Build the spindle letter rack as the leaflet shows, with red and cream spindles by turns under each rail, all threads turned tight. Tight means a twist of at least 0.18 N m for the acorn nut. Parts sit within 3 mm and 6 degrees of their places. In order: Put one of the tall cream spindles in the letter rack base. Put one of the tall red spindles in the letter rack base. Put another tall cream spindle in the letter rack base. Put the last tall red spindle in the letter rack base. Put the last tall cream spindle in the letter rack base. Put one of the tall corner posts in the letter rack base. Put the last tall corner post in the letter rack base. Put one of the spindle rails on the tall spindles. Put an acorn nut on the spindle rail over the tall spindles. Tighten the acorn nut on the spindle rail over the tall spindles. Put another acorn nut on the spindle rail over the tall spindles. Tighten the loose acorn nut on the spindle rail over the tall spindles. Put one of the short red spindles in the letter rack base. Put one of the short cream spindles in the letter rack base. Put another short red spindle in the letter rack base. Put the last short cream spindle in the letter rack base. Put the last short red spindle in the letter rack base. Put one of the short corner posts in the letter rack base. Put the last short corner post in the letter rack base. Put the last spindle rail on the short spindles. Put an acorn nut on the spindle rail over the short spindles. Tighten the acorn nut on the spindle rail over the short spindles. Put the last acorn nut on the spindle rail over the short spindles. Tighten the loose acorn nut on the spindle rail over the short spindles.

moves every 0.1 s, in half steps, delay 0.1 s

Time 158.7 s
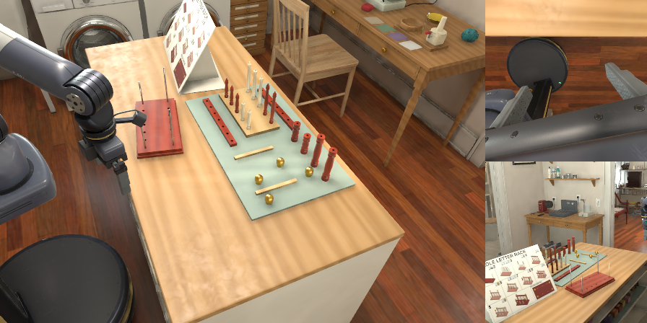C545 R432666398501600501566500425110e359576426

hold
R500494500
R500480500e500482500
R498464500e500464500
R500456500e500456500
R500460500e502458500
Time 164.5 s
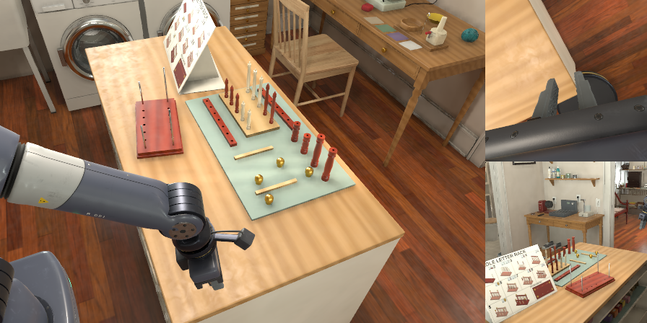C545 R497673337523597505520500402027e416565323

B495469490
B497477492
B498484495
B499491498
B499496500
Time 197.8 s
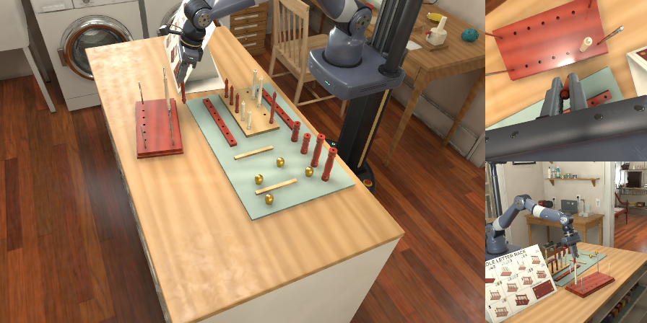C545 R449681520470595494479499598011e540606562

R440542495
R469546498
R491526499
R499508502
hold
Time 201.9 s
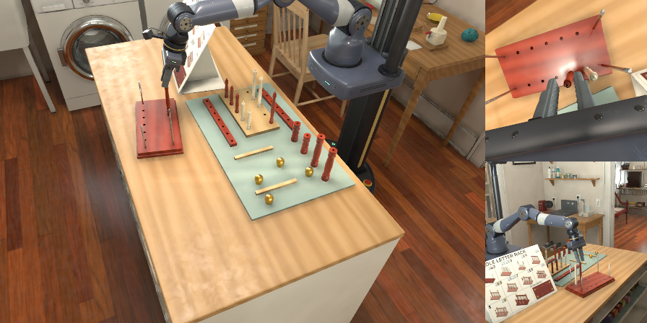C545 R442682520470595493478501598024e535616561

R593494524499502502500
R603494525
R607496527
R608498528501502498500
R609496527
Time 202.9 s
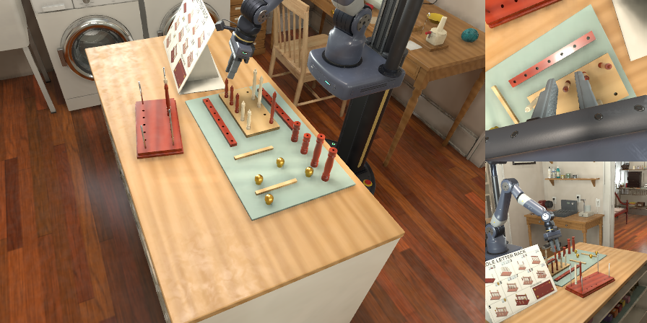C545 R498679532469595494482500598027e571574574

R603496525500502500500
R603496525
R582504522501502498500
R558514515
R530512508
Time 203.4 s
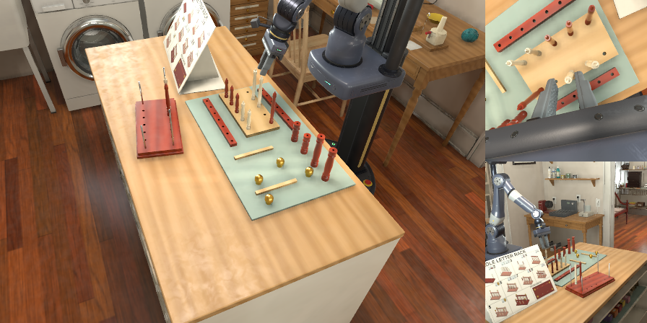C545 R525680538468595495483500599027e590566582

hold
hold
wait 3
R499500502
hold
R500500500
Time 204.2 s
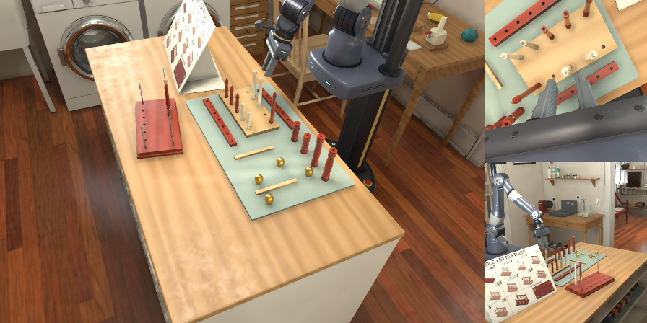C545 R526681538469595495483500599027e590566582

R500500500
hold
hold
R488530500
R478560499
R476566498
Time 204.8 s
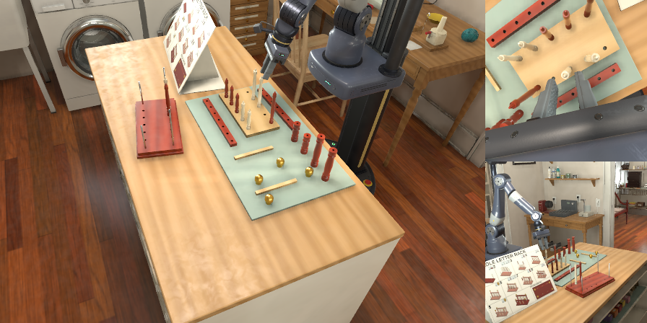C545 R524685538469595495484500599027e588567580

R483554497
R491530499
hold
hold
R501498503500500500472
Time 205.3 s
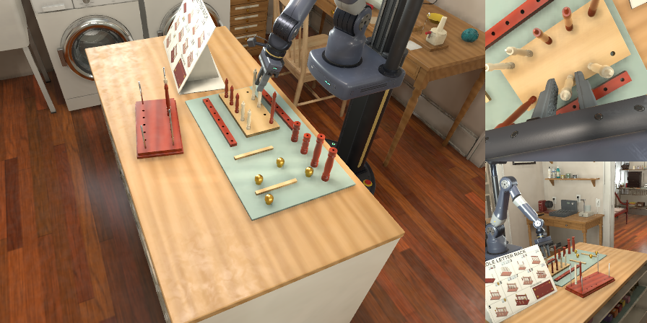C545 R521695537469595495484500599027e578571573

hold
R500498500
hold
hold
hold
R501472503
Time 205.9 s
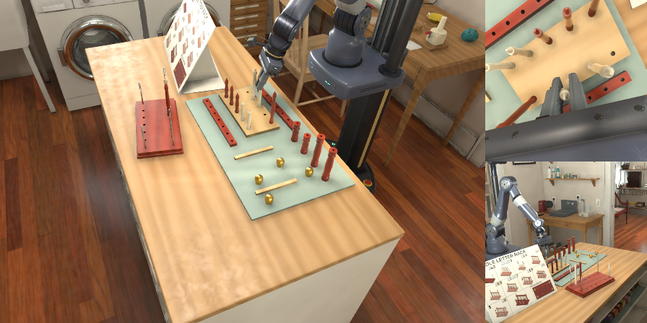C545 R521695537469595495484500599011e578571573

R501442503
R497422501
R488412497
R465410489
R441422482500498500500
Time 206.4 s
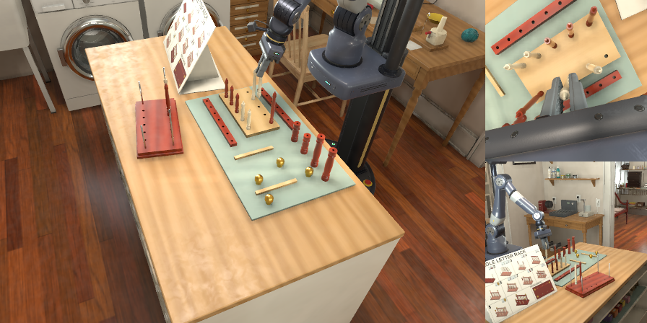C545 R520679537469595495483500599011e587567581

R417450472
R402484466500498500500
R397508463
R398520464
R397524463499498502500
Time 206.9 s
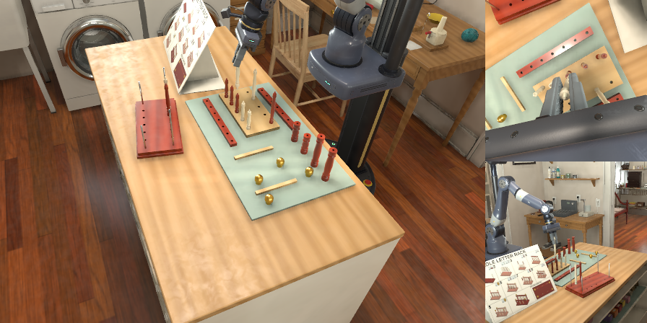C545 R497669529470595495482500598011e576572575

R398524464
R398524464499498502500
R400524465
R398526464
R401524463499498502500
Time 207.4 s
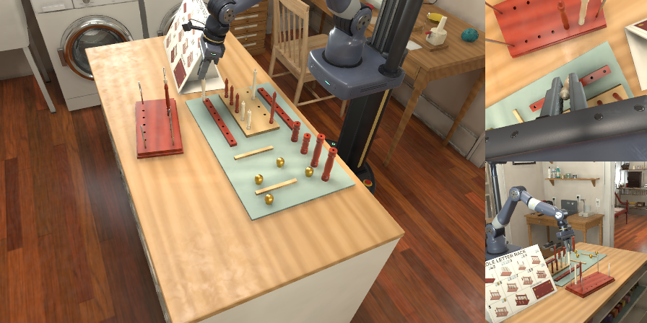C545 R466676518470595494480500598011e550594563

R408526467
R418526470
R439534478
R461548487499498502500
R480542495
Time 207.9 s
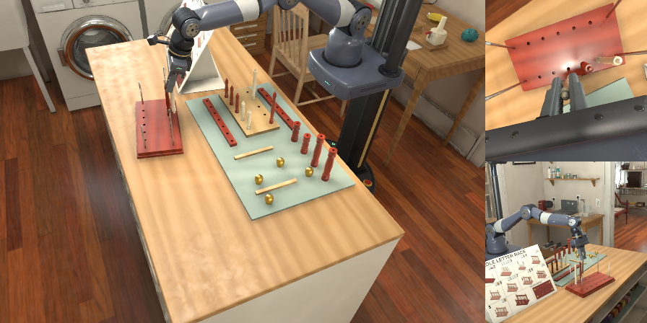C545 R445684511470595494479500598011e536618556

R493518500
hold
hold
hold
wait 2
R503498502
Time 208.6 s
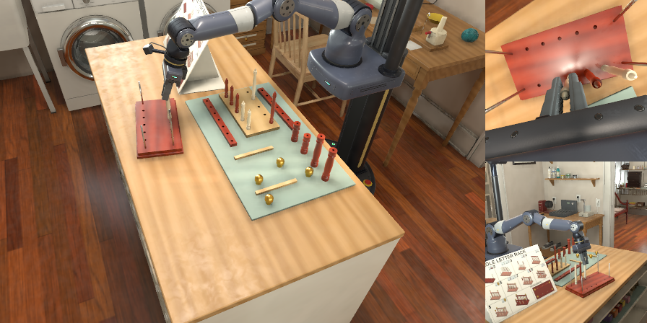C545 R442690510470595493478500598011e534625556

hold
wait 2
R502500501
R502504501
R502508501
R502508501
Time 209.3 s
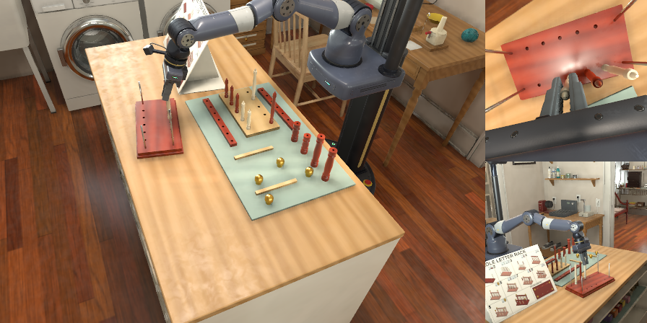C545 R442691510470595493478500598011e534625555

R502508501
R503508502
R502510504498500499500
R501508503
R501510503
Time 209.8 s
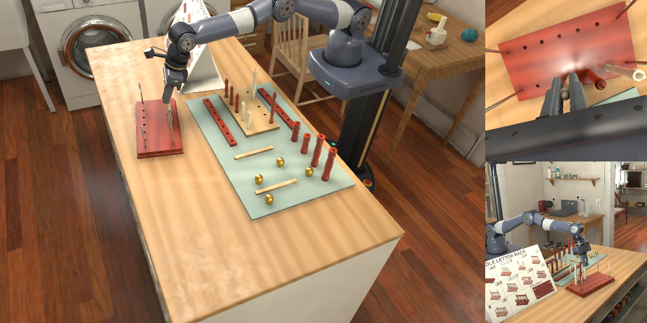C545 R442693510470595493478501598011e534625555

R502506501
R502504501
hold
hold
R501498503
hold
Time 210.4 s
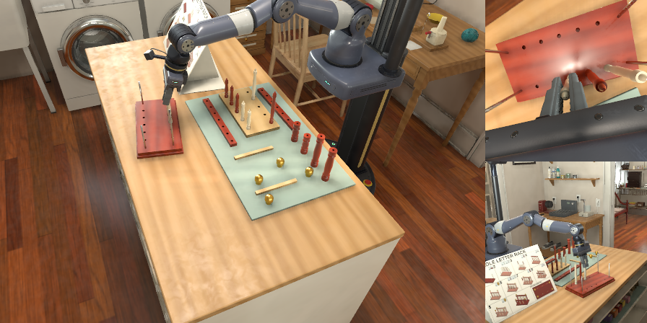C545 R442695510470595493478501598011e533626555

hold
R502498501
R502498501500500500513
hold
hold
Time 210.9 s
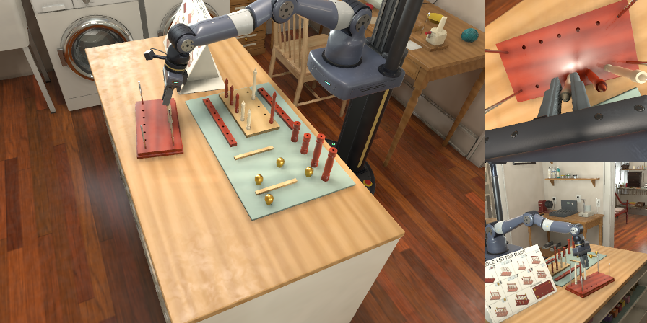C545 R442695510470595493478501598024e533626555

hold
R501494503
R501478503
R503458502
R503438502
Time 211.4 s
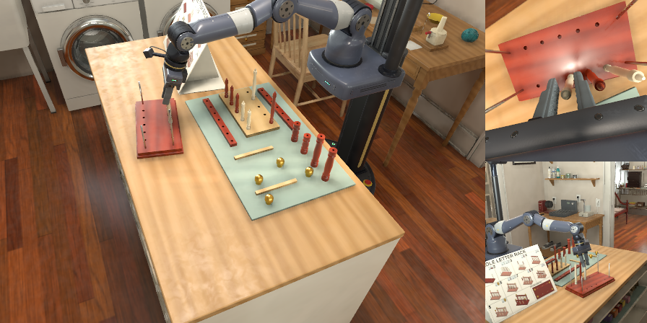C545 R442692510470595493478501598024e533626555

R508434502
R530456504
R554484506501502503500
R569496508501502503503
R587496509499500502500
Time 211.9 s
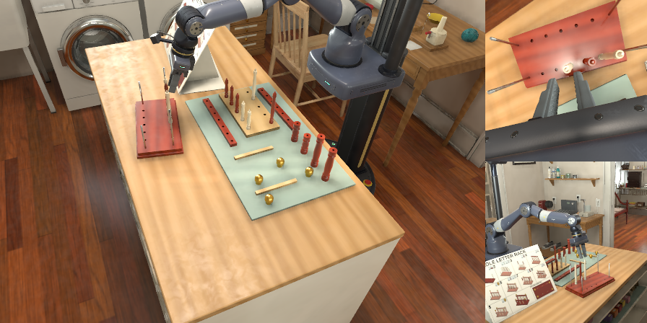C545 R452681510469595493479500598027e542607558

R601496510499500502500
R607494511501502503500
R607498511501502503500
R605498510499502502500
R605496510
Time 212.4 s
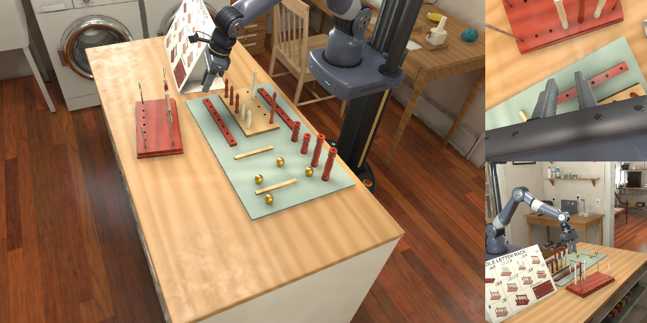C545 R478680512466594493480500598027e557588561

R602496511500502500500
R602496511501502503500
R605496510
R605496510499502502500
R602496511499502502500
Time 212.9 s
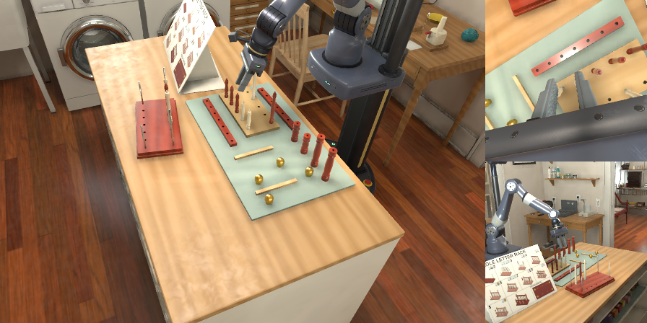C545 R507679514464593493482500598027e575575566

R602496511499502502500
R601496510
R592500509501502503500
R570510506
R544514505
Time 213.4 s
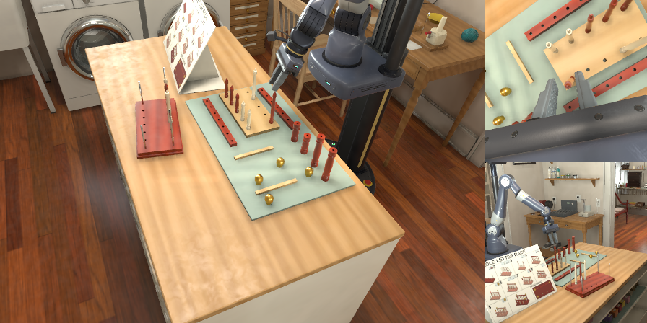C545 R533679515461592494484500599027e590568572

R517508503
hold
hold
hold
hold
hold
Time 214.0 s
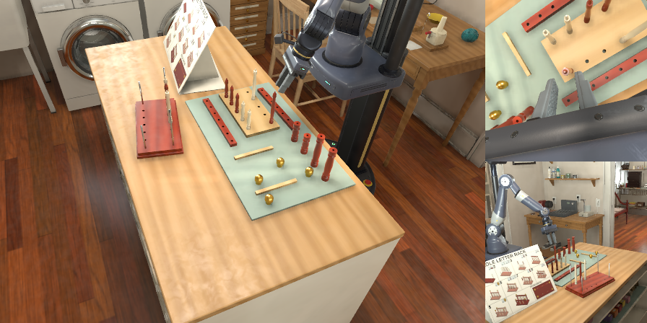C545 R537681515461592494484500599027e592568572

R499500502
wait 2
R488530500
R476558498
R473564496
R479550497
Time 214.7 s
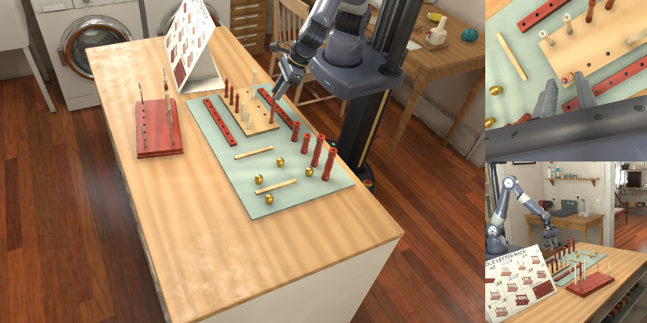C545 R533689515462592494484500599027e588571567

R488528500
hold
hold
R501498503500500500472
hold
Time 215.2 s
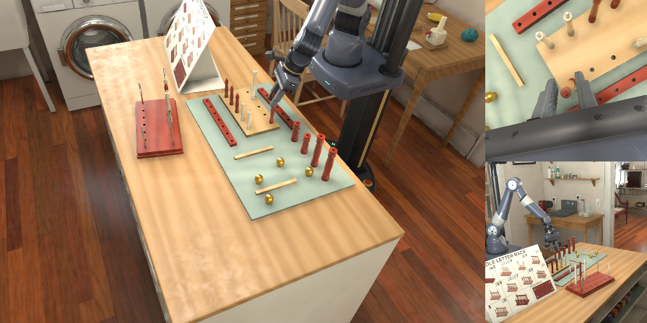C545 R531695515461592494484500599027e584574562

hold
hold
hold
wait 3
R501472503
R501442503
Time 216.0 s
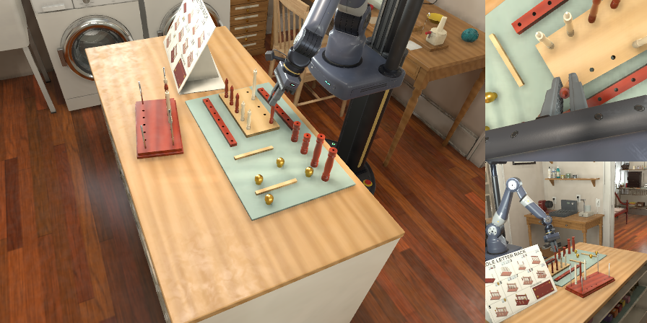C545 R531694515462592494484499599011e585573563

R498424503
R490418506
R472416512500498500500
R451422516
R430442521
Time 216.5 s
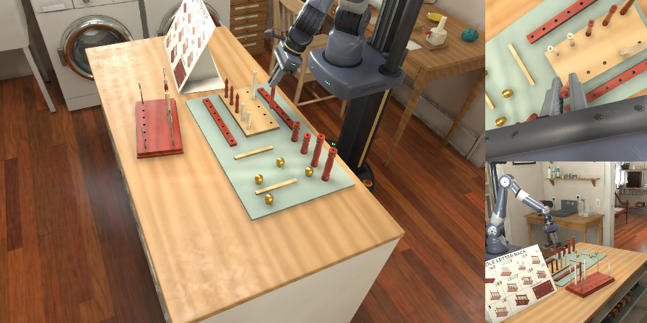C545 R528675516461592494483500599011e590568573

R413468526500500500500
R405490528500498500500
R403506527
R403514527
R405516528
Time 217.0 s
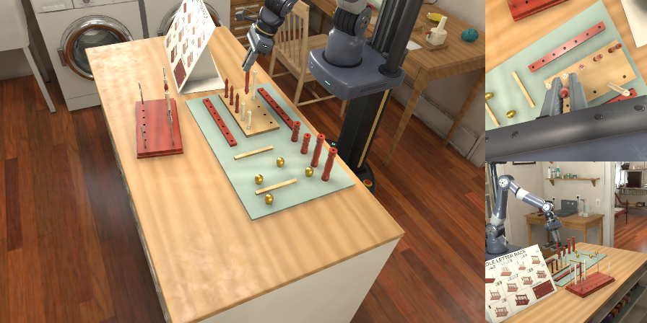C545 R505667522462592493482500598011e582570575

R405516528500498500500
R403516527
R403516527
R405514528501498503500
R405516528
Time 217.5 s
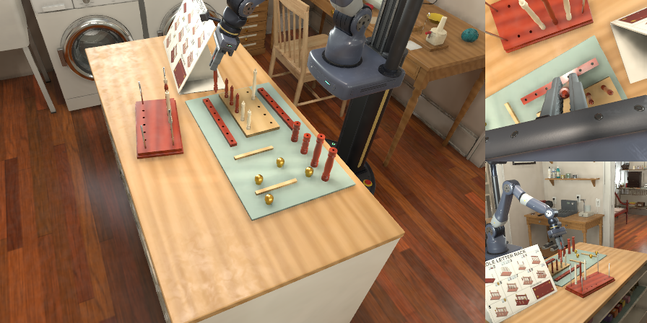C545 R478672530463592493481500598011e565578573

R408516527
R408520527
R414528524499498502500
R444540516
R473544510
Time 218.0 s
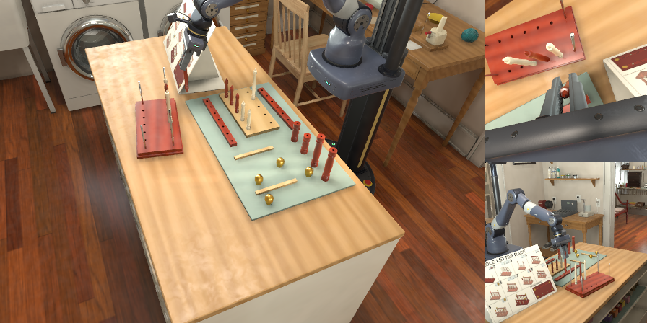C545 R452678537462592492479500598011e547591572

R493526505
R499508502500500500500
hold
hold
hold
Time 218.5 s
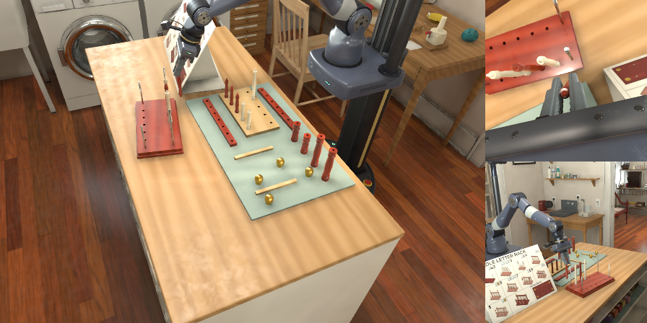C545 R448685538462592492479500598011e543596572

hold
R504498500
hold
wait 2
B500504500
B500516500
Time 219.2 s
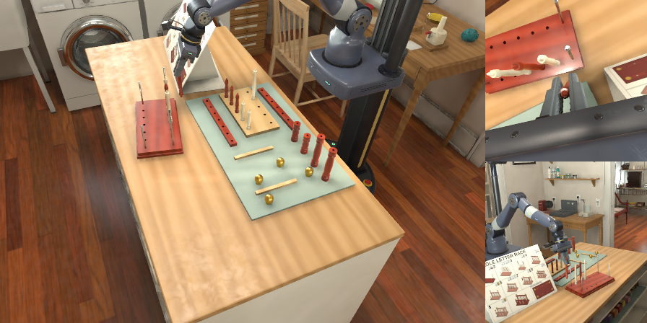C545 R449685538462592492479500598011e544596571

B501531500
B501544501
B501552501
B501551501
B501545500
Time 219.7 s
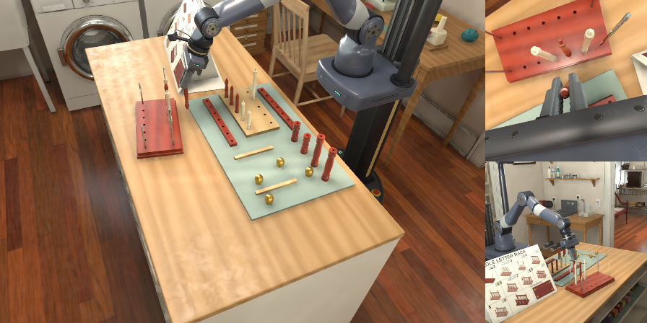C545 R457685518462592492479500598011e551596555

B500532500
B500517500
hold
hold
hold
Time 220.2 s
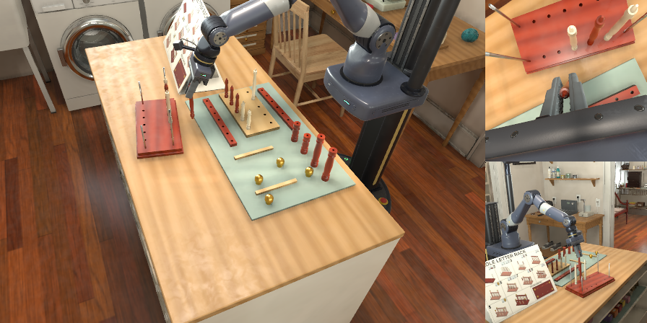C545 R462685508462592492479500598011e556596542

hold
R482502492
R456504484
R439508474
R432510469
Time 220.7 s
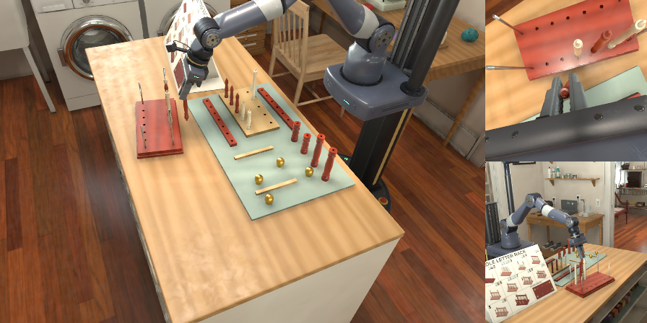C545 R455686505462592492479500598011e553600540

R443516474
R463520483
R482512492
hold
hold
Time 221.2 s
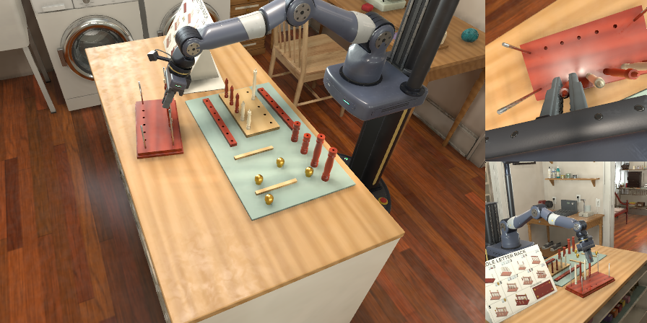C545 R444690500462592492479500598011e544619536

hold
hold
R502502504
R502506504498500499500
R501506503
R501508503
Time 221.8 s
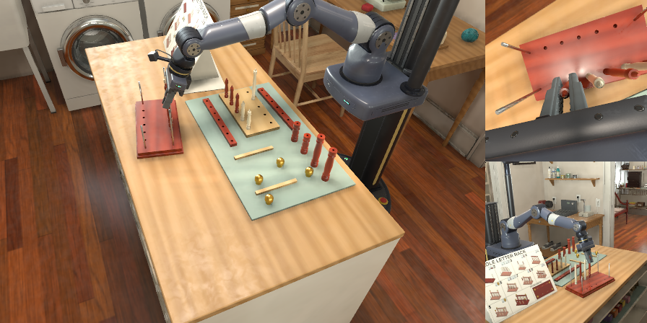C545 R444691500462592491479500598011e544619536

R501510503
R502510501
R502510501
R502510501
R502508501
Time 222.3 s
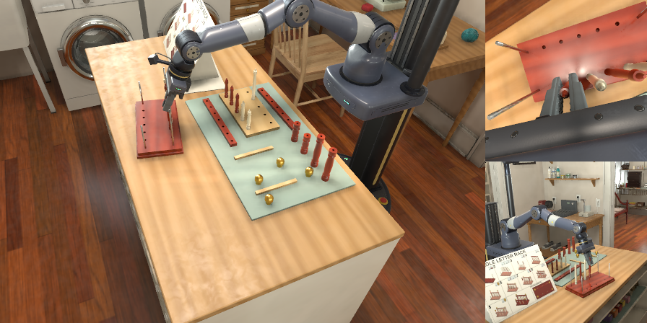C545 R444694500462592491479501598011e543620536

R502506501
hold
hold
R502498501
hold
hold
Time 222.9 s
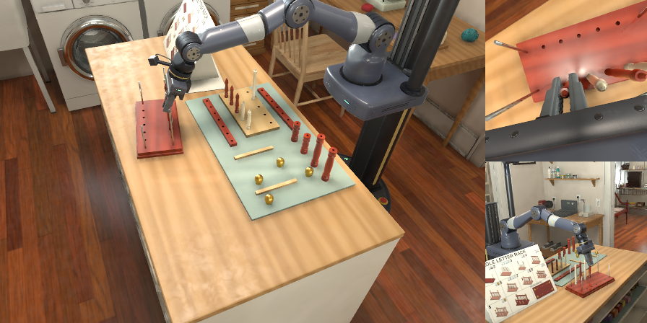C545 R444694500462592491479500598011e543621536

hold
R502498501500500500513
hold
hold
R501498503
R501494503
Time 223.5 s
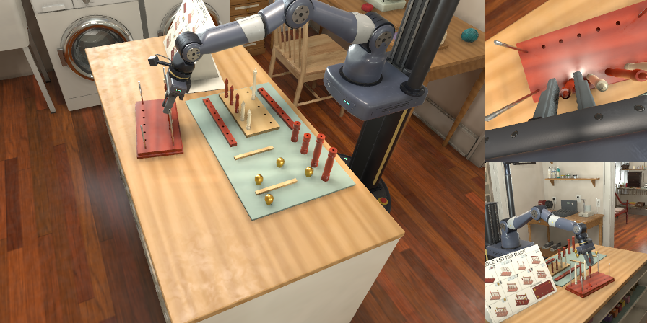C545 R444694500462592491479500598024e543621536

R502480504
R503460502
R503440502
R507430504
R524424514
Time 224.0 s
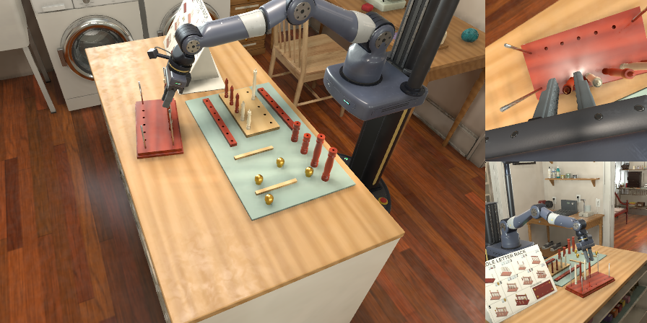C545 R444687500462592491479500598024e544618536

R548436528500502500503
R569458545
R583486556
R587502558
R587506558500502500500
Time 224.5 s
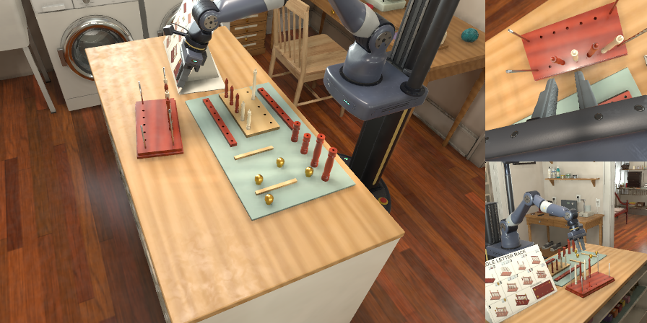C545 R461673510462592492480500598027e561590545

R588508559
R588508559501502498500
R590508560
R588506559
R590506560501502498500
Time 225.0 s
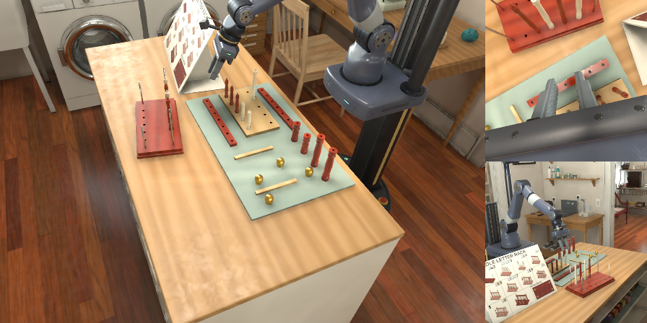C545 R483675524461592492481500598027e574577552

R588506559
R588508559
R588508559500502500500
R587506558
R582508555501502498500
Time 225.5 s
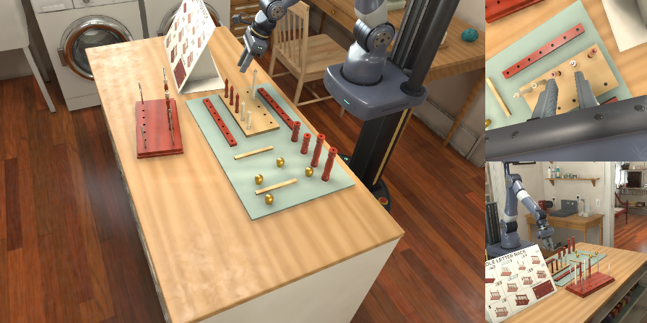C545 R507677540461592493482500598027e592567561

R561514543
R538518529
R519514516
hold
hold
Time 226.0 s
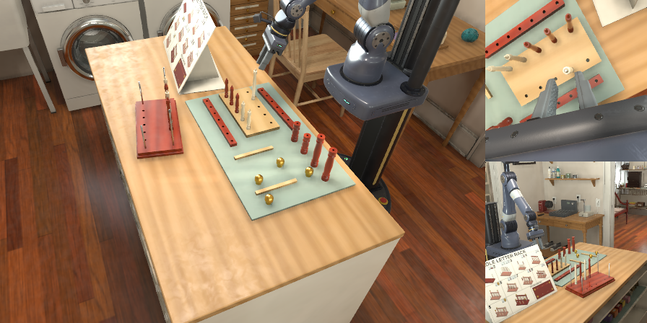C545 R522680550461592494483500599027e601564565

hold
hold
hold
R497500501
hold
hold
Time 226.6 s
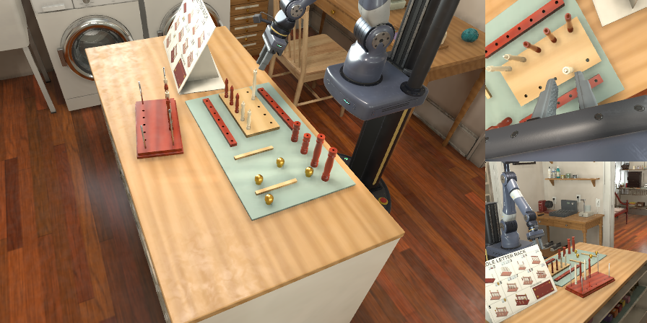C545 R521681550462592494483500599027e601565565

R499504502
R487530499
R473556498
R470562499
R476552497
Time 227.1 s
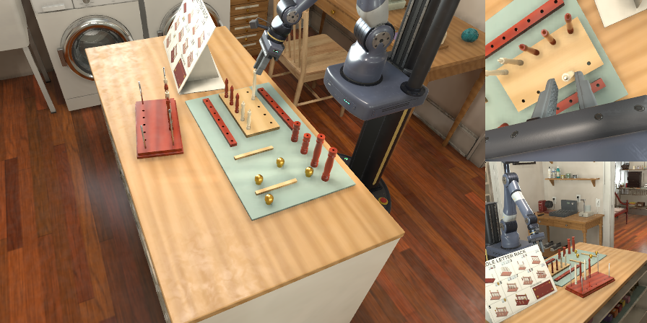C545 R518689549462592494484500599027e589568562

R488530497
hold
R502498501
R502498501500502500473
hold
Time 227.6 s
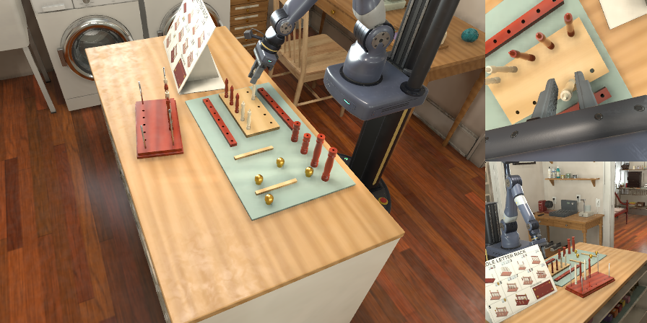C545 R515695549462592494483500599027e585570561

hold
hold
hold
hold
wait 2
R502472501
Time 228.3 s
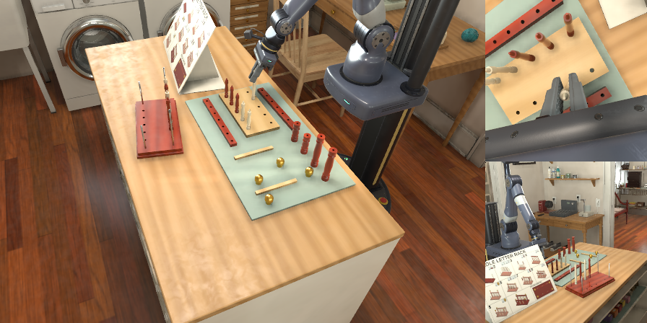C545 R515695549462592494484500599011e585570561

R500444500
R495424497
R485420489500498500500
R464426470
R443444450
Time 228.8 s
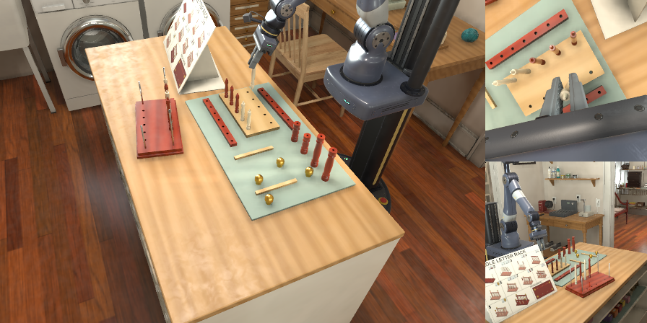C545 R513677547461592494483500599012e596566563

R430472438
R424492432499498502500
R421502433
R421502433
R420502430500498500500
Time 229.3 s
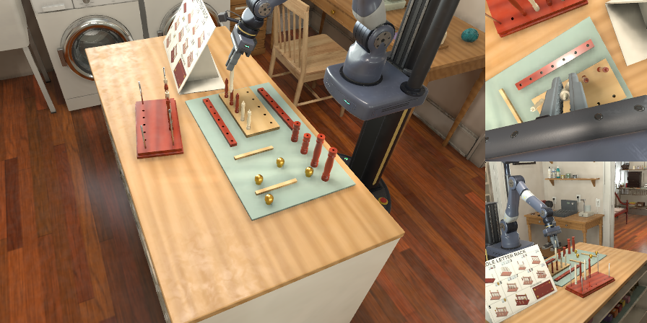C545 R490673528462592494482500598011e580573554

R422502431
R423502434499498502500
R423502434
R424502432
R422502431499498502500
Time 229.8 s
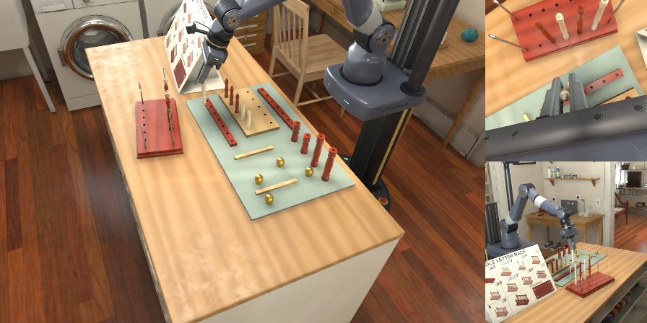C545 R470674510462592493481499598011e566585546

R423504434
R423512434499498502500
R434534443
R447554455499498502500
R468560472
